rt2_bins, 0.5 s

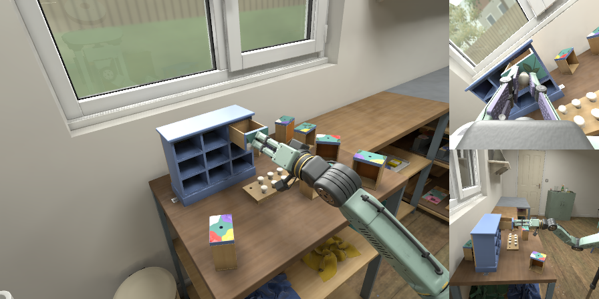R 816 -190 199, 100 0 1, 1 -81 -58, 19. Base. Camera 321 188 528, 78 -40 -48, -50 -86 -10

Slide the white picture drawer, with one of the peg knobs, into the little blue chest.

0 179 128 127 127 128 128 254 128 128 128
